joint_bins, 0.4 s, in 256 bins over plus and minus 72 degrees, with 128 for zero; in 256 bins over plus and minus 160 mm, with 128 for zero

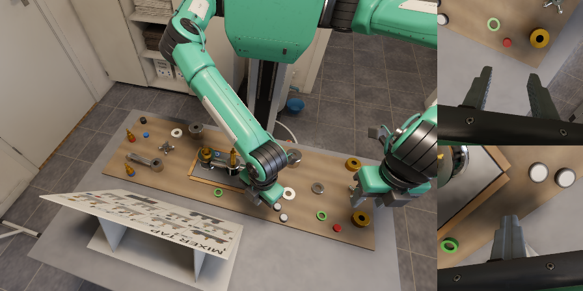R joints 99 -8 -121 53 -62 71 -97, 690 100 66, 1 0 -100, 49 87 0, 0. L joints 110 44 -111 79 -75 86 -133, 683 341 195, 0 0 -100, -26 97 0, 45. Torso joints 654. Base. Camera 993 107 730, -56 -21 -80, -30 95 -4

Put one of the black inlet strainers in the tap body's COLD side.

126 123 134 123 124 132 94 102 127 129 128 128 128 127 128 103 128 128 128 128
